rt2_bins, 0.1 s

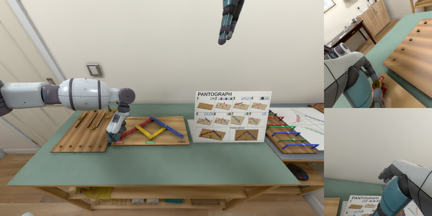R 689 -14 528, 0 0 -100, 99 -11 0, 119, tips 21 -14 152, 30 130 154, 6 130 155. L 482 394 38, 2 0 -100, 100 0 2, 8, tips 25 -37 132, 27 -77 135, 9 -55 79. Base. Camera 210 30 570, 72 27 -63, 35 -94 0

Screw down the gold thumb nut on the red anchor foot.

0 128 128 128 128 128 128 0 128 128 128 128 128 128 128 128 128 128 128 128 128 129 107 255 128 128 128 128 128 128 128 128 128 128 128 128
